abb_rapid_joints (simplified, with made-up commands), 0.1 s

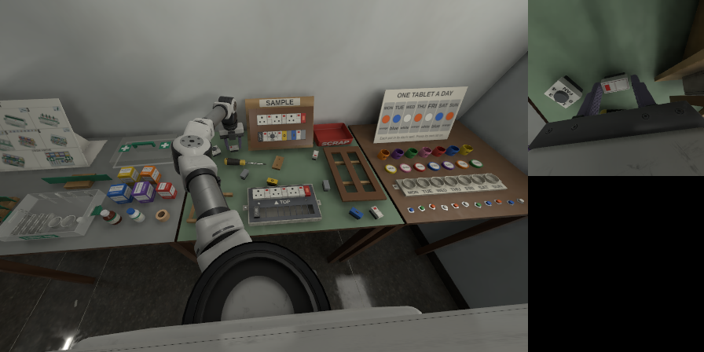R joints -30 88 106 45 81 78 -22, 918 96 32, -1 1 -100, 13 -99 -1, 52. Torso joints 666. Base. Head -4 53. Camera 245 -6 649, 61 -5 -79, -8 -100 0
MoveAbsJ [-29.9,88.3,105.5,45.4,80.5,78.2,-22.2], v10, fine, tool0;
g_MoveTo 51.6;
Set_torso [665.6];
Set_base [0.0,0.0,0.0];
Set_head [-4.4,52.5];

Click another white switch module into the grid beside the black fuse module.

MoveAbsJ [-29.9,88.2,105.5,45.2,80.5,78.2,-22.1], v10, fine, tool0;
g_MoveTo 11.6;
Set_head [-4.5,52.5];
